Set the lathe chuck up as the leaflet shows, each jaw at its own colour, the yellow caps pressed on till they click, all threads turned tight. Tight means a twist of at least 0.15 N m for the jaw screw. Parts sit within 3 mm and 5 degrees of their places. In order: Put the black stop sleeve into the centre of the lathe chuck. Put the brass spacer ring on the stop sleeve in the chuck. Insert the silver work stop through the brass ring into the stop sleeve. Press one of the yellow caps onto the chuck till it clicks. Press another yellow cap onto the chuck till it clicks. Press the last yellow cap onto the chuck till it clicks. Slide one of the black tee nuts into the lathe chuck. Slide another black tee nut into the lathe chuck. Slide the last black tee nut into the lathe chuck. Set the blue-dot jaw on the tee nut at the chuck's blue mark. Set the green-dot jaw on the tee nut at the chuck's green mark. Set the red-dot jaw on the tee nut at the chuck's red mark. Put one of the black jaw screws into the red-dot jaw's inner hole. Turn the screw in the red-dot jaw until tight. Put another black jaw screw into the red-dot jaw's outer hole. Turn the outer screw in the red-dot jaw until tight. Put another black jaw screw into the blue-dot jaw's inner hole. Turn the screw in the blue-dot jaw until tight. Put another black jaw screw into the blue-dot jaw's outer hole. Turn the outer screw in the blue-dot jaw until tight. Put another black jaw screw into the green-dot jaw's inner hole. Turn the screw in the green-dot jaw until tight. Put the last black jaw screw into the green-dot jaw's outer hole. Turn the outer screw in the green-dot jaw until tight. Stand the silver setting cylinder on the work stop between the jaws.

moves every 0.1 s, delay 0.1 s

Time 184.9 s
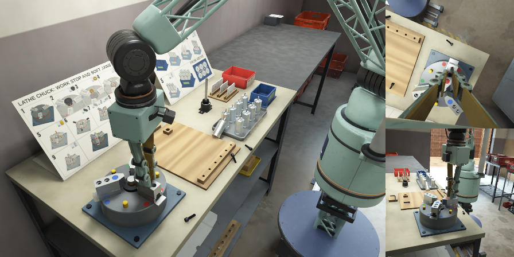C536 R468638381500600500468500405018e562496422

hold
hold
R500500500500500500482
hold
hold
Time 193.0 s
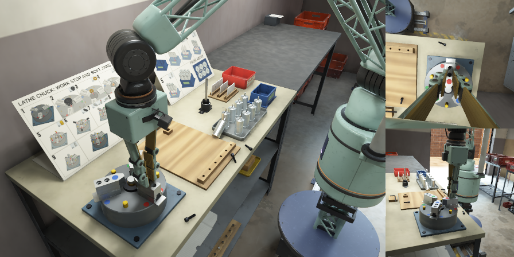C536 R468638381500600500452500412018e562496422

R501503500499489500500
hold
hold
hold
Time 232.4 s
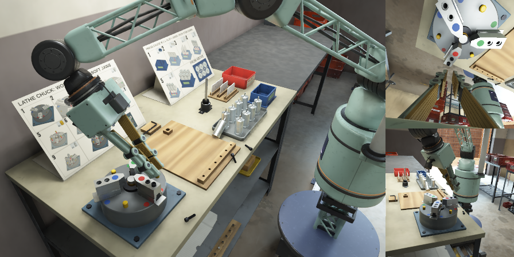C536 R473630380551586494509502600017e538527423

R500505496500465526500
R499505497497465526500
R499506498494466525500
R500506498492468523500
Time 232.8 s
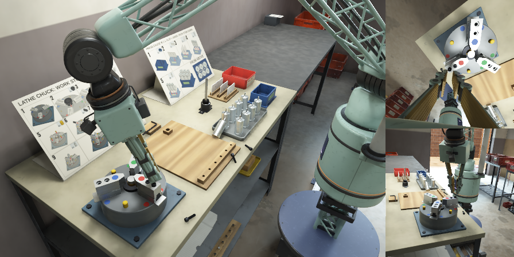C536 R472633378519598507461502592017e555505418

R501506499492476518500
R501505499494484513500
R500504499497492507500
hold
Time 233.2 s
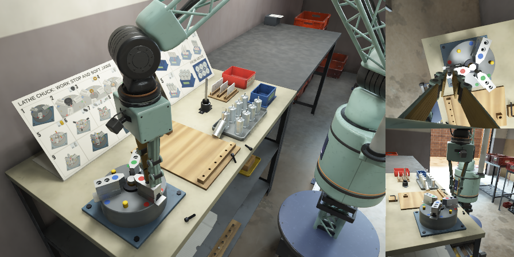C536 R473635378500600501438500579017e566493421

hold
hold
R500501501500500500483
R501503501
R501504501
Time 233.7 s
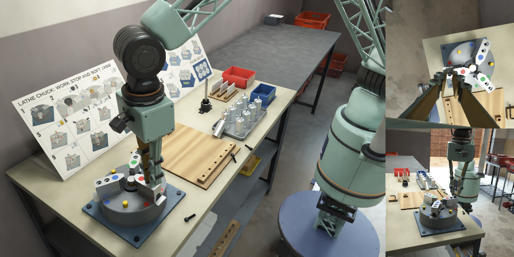C536 R473635378500600501438499579017e566493421

hold
R500501500
R500502500
R500504500
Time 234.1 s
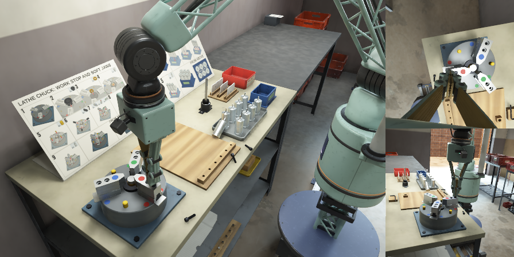C536 R473636378500600501438499579000e566493421

R500504500
R500503500
R500503500
R500504500
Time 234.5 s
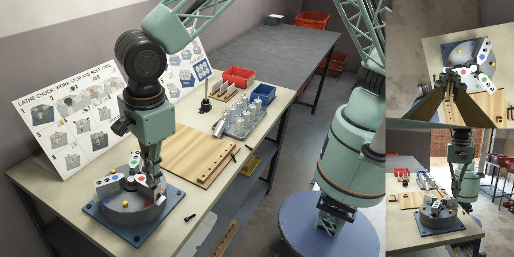C536 R473637378500600500438499579000e565493421

R500500500
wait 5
R500502500
R500503500499503500500
R500504500499517500500
R500504500500533500500
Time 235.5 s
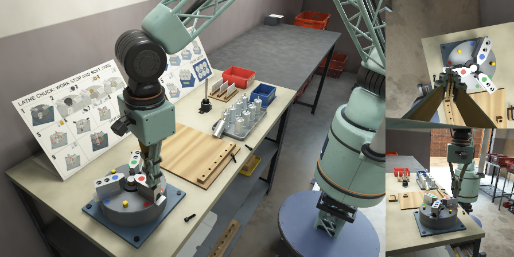C536 R473637378500600500441500581000e565493421

R500504499501541499500
R500504499500543499500
R500504500500543500500
R500504500500543501500
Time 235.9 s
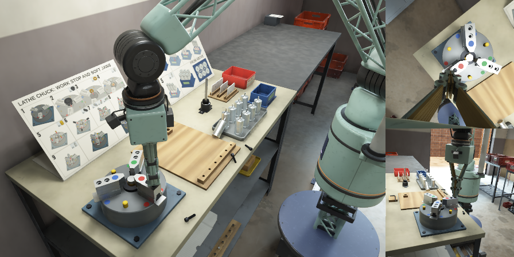C536 R473637378500600500496500600000e565494421

R500504500500543500500
R499504500500543499500
R499504500500543499500
R500504500500543500500
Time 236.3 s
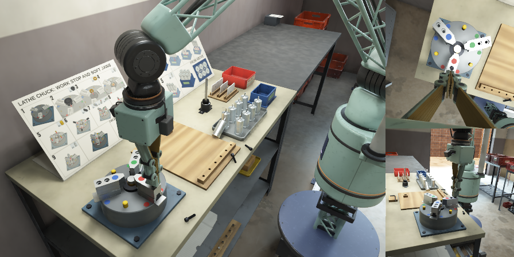C536 R473637378501600500555499584000e565494421

R500504501500543501500
R500504501500543501500
R500504500500543500500
R500504500500543500500
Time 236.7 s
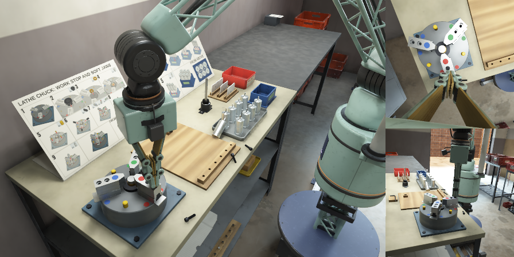C536 R473637378500600500590500543000e565493421

R500504500500543500500
R501504500500543500500
R500504500500543500500
R500504500500542500500
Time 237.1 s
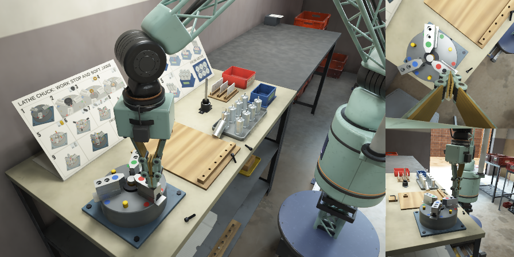C536 R473637378500600500597500475000e565493421

R500504500500529500500
hold
hold
hold
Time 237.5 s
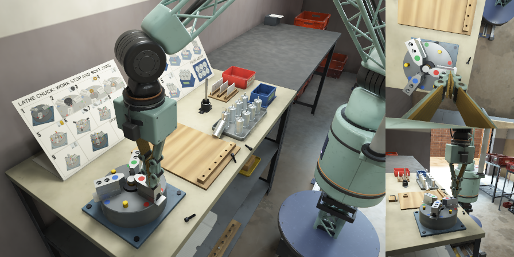C536 R473637378500600500584500445000e565493421

R500501500
R500499500500498500500
R500499500500484500500
R500499500500468500500
R500500500500459500500
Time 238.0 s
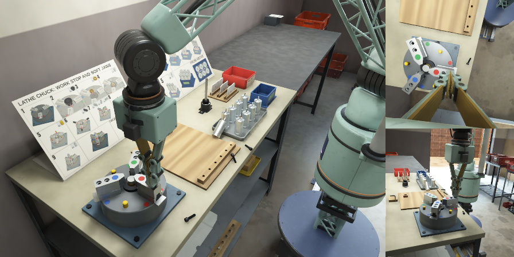C536 R473637378500600500591500458000e565493421

R500500500500457500500
R500500500500458500500
R500500500500458500500
R500500500500458500500
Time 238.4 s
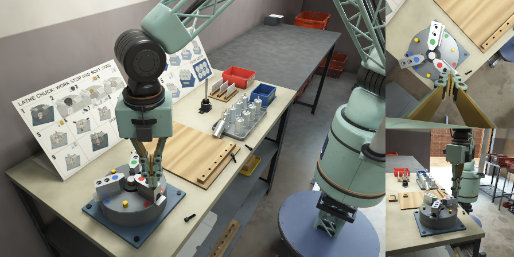C536 R473637378500600500598500519000e565493421

R500500500500458500500
R500500500500458499500
R500500500500458500500
R500500500500459500500
